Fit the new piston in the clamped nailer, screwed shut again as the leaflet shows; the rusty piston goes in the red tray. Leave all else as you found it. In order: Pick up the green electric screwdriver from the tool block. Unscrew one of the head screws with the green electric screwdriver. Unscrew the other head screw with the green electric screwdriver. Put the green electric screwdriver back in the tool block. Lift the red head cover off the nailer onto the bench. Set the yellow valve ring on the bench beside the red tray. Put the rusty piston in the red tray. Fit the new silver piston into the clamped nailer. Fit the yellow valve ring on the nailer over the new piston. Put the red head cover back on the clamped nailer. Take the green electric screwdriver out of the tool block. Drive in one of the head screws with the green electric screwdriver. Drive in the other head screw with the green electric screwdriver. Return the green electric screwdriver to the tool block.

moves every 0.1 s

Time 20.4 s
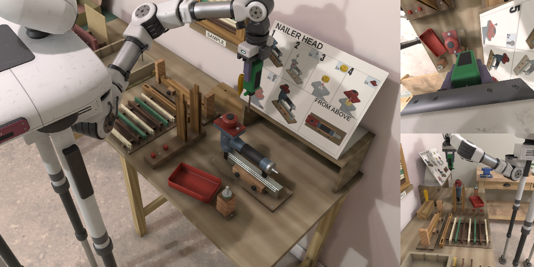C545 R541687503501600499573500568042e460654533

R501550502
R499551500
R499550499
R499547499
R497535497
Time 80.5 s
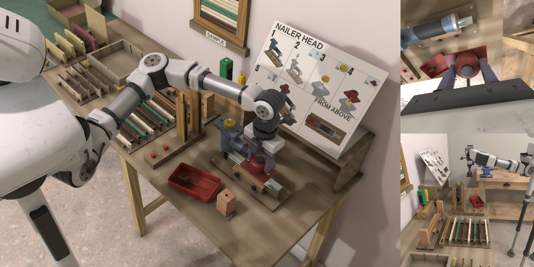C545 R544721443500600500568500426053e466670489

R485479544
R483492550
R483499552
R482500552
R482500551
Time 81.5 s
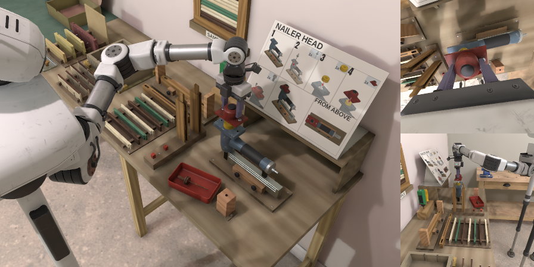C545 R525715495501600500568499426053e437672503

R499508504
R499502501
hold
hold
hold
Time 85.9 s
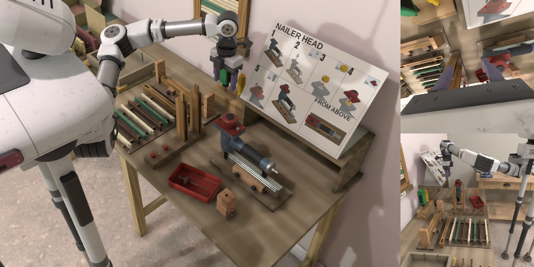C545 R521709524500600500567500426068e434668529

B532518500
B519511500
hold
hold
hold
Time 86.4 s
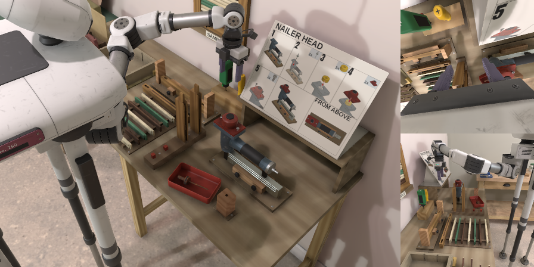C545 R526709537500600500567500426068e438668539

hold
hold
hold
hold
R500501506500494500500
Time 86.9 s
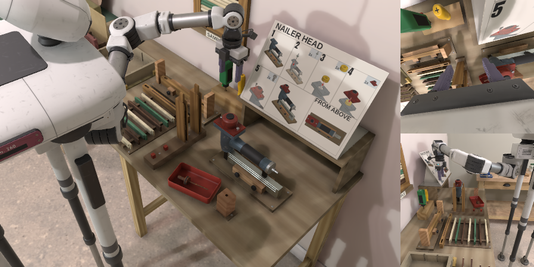C545 R526709537500600500567500426068e438668539

R500502512500488500500
R500502515500485500500
R500503517500483500497
R501503518500482500500
R501503518500482500500
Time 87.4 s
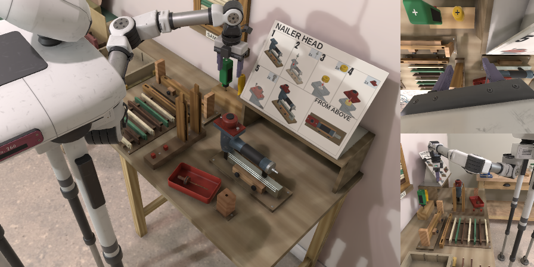C545 R526710544500600500583500445068e438668539

R500503518500482500500
R500503517500482500500
R500503517500482500500
R501502518501482500500
R501502518501482500500
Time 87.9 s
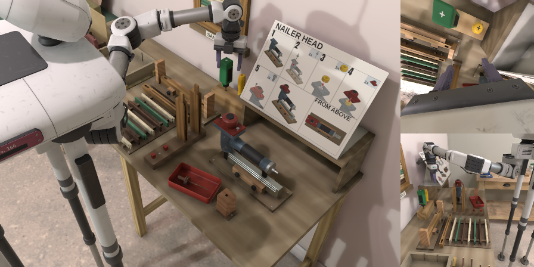C545 R526712554500600500598500479065e439668538

R500503517500483500497
R500503518500483500500
R500503518500482500500
R500503517500482500500
R500503517500482500500
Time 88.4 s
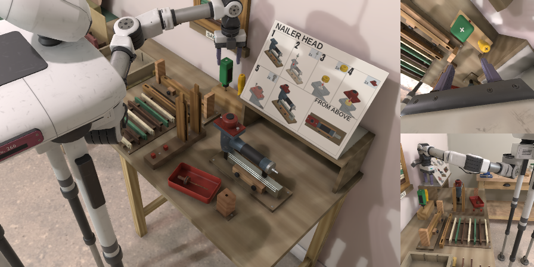C545 R527713563500600500600500510062e441668538

R501503518500482501500
R501503518500482501500
R500503518501482500500
R500503517501483500497
R500502517500483500497
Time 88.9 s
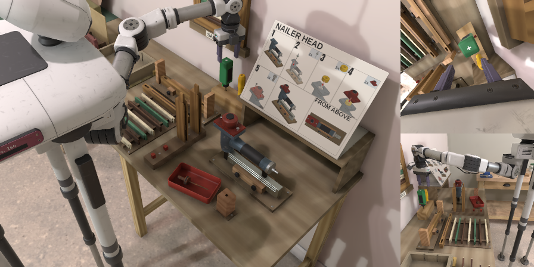C545 R527715574500600500589500545062e445669538

R501503517500482500500
R501503516500484500500
R501502513500487500500
R500501508501492500500
hold
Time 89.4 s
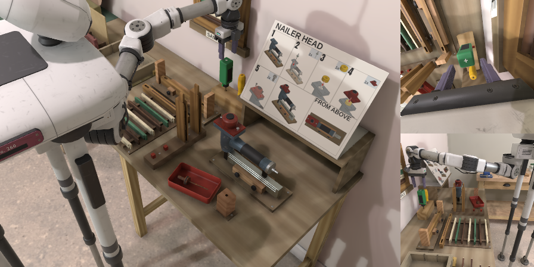C545 R527716581499600500574500567059e449670537

hold
R499506499500500499500
R497514499500499498500
R497523500
R499529500
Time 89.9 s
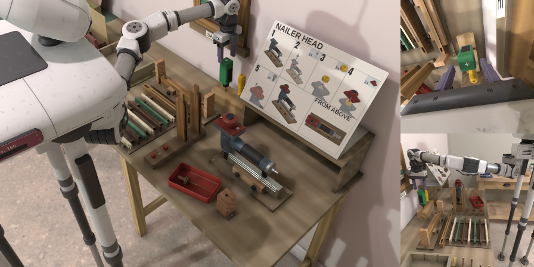C545 R526722581501600500573499568059e446672539

R501532499
R500531500
R500524500
R500517500
R500509500
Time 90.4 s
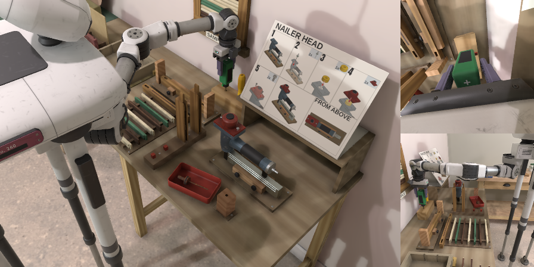C545 R526736581501600500573499568059e445679540

hold
hold
R500500500500500500460
R500500500500500500460
R500500500500500500460
hold
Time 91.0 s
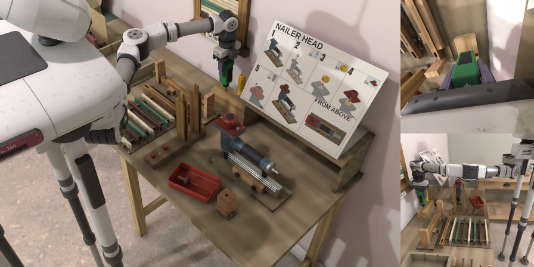C545 R526737581501600500573499568045e445679540

R500500500500500500460
R500500500500500500490
R500500500500500500490
R500500500500500500490
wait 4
R500491500
R501481500
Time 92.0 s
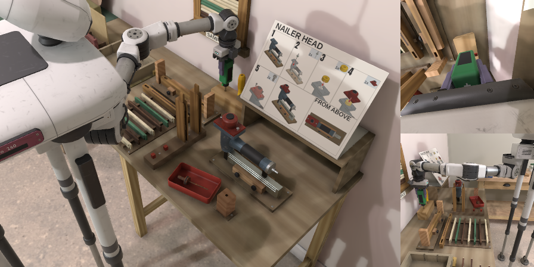C545 R526735581501600501573499568042e445679540

R501467501500500501500
R501457501
R501449500500500501500
R500446499
R500446496
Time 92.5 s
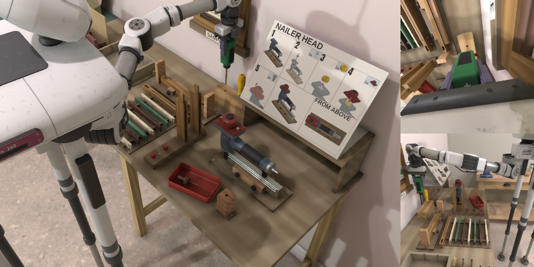C545 R526710581500600500573500568042e449668537

R500449490
R499456477
R498465464
R498473456
R498478452499500500500
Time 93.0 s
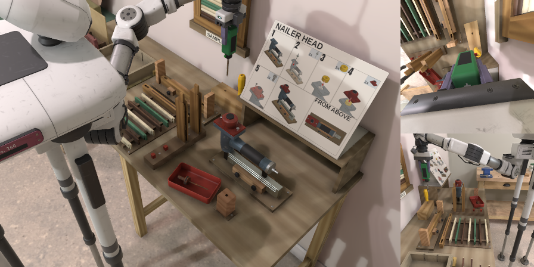C545 R526690564500600501573500568042e446656534

R498480450
R498481450
R497482449
R496484449
R493486449
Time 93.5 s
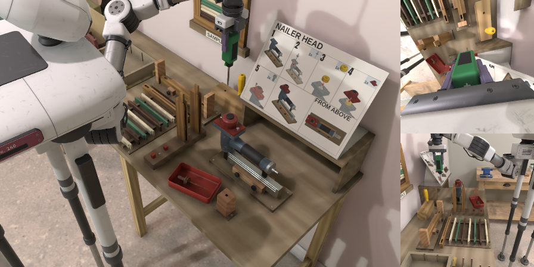C545 R525681537500600501574500568042e439649531

R491489449
R490492448e493496498
R489494448e497503502
R488497450
R489501454
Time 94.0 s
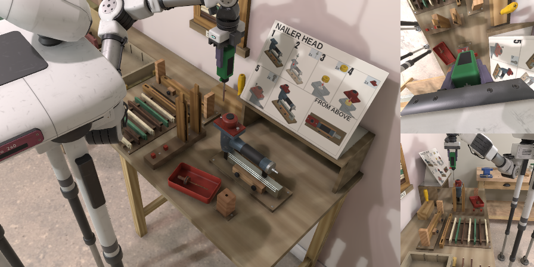C545 R519678509500600501574499568042e435646530

R494508470
R499513488
R501510498
R500504499499500500500
hold
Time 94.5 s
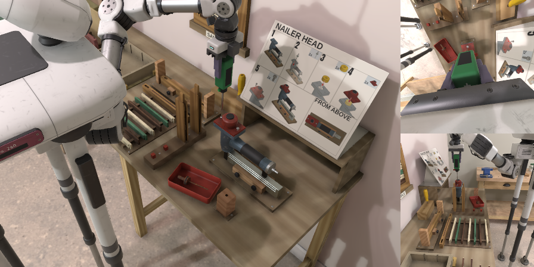C545 R518683504500600500573500568042e435646530

hold
R501506500
R501513499
R501514499
R500512499
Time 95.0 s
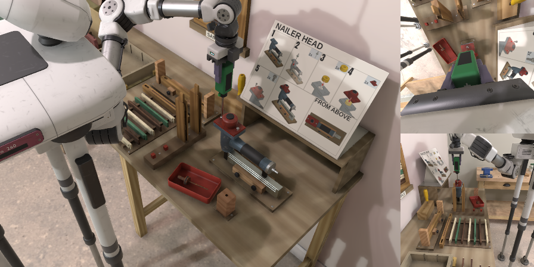C545 R518688503500600500574500568042e435648531

R500511499
R500509500
R500507499500500500500
R500507500
hold
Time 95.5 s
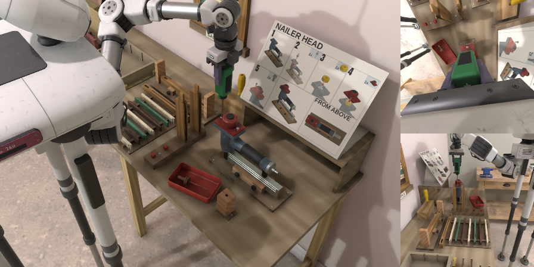C545 R518689503500600501573499568042e435649532

hold
hold
hold
hold
hold
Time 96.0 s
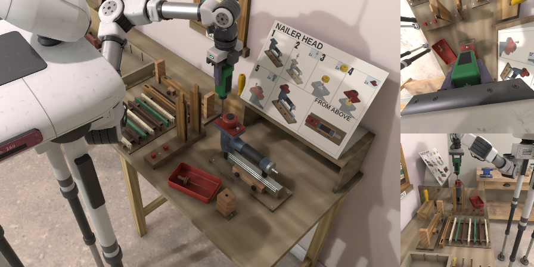C545 R518689503500600501573499568042e435649532

hold
hold
R500507500
hold
hold
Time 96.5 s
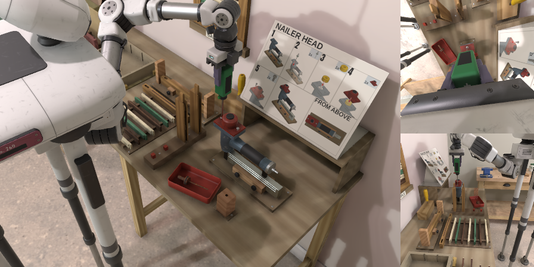C545 R518690503501600501573499568042e435649532

hold
hold
R500507500
hold
R501507501
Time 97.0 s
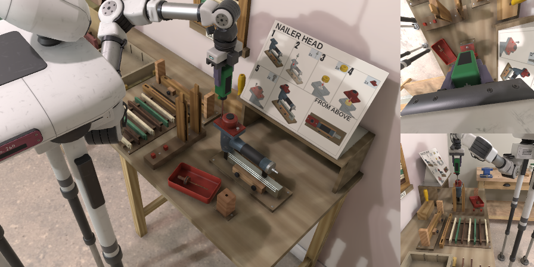C545 R518690503501600501573499568042e435649532

R501507501
hold
hold
hold
R500506500
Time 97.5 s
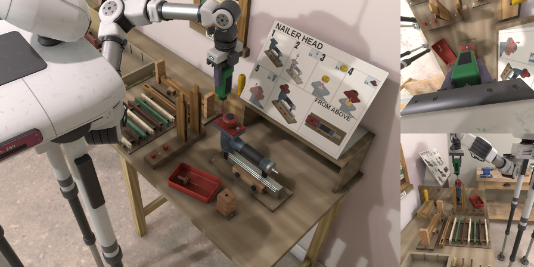C545 R518690503500600501573499568042e435649532

hold
hold
hold
hold
R500507500
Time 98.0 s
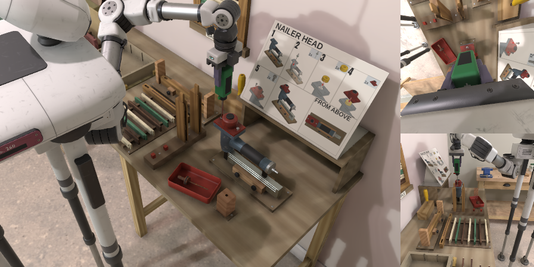C545 R518690503501600501572499569042e435649532

hold
hold
hold
R501503500
R501500500499500501500
R500495500499497500500
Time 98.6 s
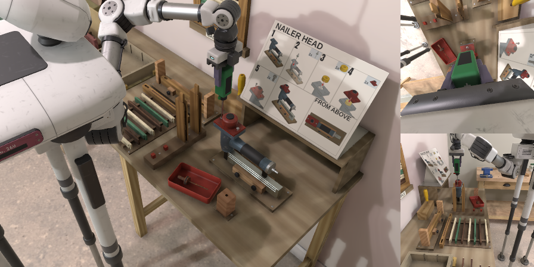C545 R518690503500600501572499570042e435649532

R500487500500495500500e503503501
R500470499e509501500
R503462496
R515471484500502500500
R527486470500504500500
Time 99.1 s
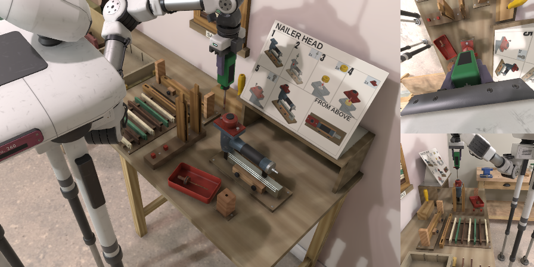C545 R521677500500600501570499572042e441646530

R530501468500505500500
R524511473500504500500
R513520485
R504526495
R500523500
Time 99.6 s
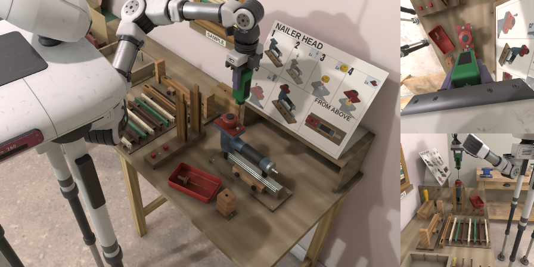C545 R531685489500600501573499568042e453647528

R499516501
R499511500
R500508500
R500508500
hold
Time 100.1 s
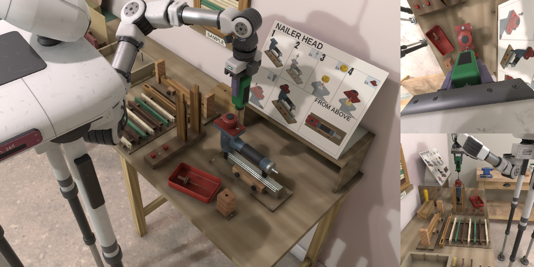C545 R531689489501600501573499568042e453649529

hold
hold
hold
hold
hold
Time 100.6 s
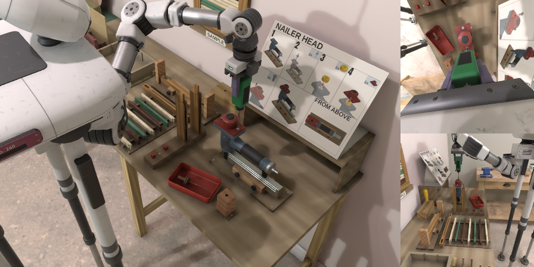C545 R531689489501600501573499568042e453649529

hold
hold
R500507500
R500507500
hold
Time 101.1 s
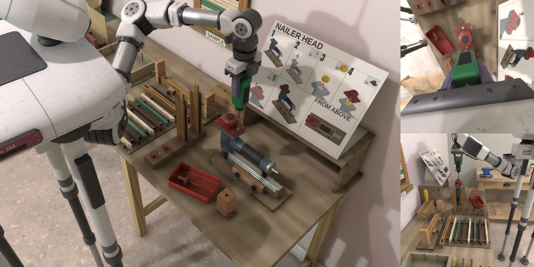C545 R531690489501600501573499568042e453649529

hold
hold
R500507500
R500507500
hold
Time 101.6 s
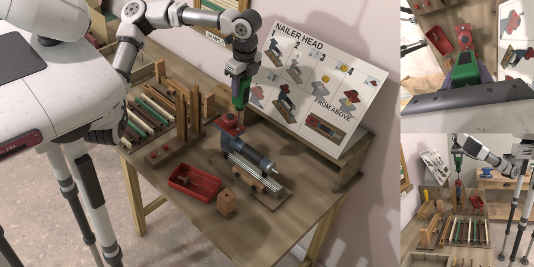C545 R531690489501600501573499568042e452649529

hold
hold
R500507500
R500507500
hold
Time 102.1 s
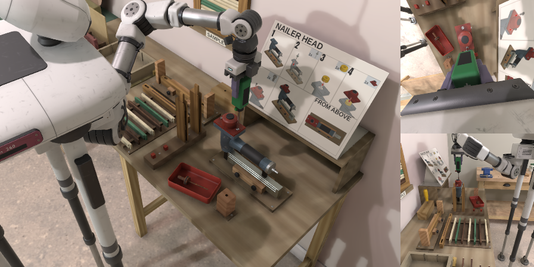C545 R531690489501600501573499568042e452649529

hold
hold
R500507500
hold
hold
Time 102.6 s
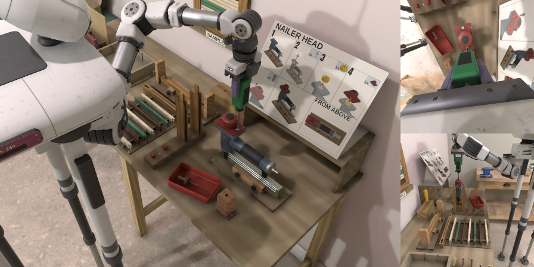C545 R531690489501600501572499569042e452649529

hold
R500504500
R500500500500501500500
R500495500500498500500e502501500
R499489499499496500500e503503501
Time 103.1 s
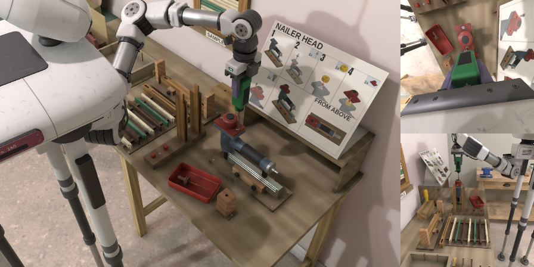C545 R531690489500600501571499570042e452650529

R491479494e501502501
R480476488500501500500e494497500
R469485481501504500500
R463499478500505501500
R473521484
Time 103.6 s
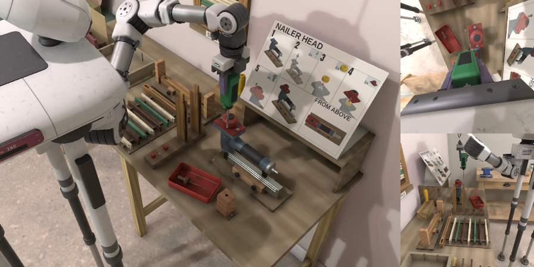C545 R519683482501600501573499569042e447649530

R488541493
R497551498500500500500
R500551500
R500550500
R500547500
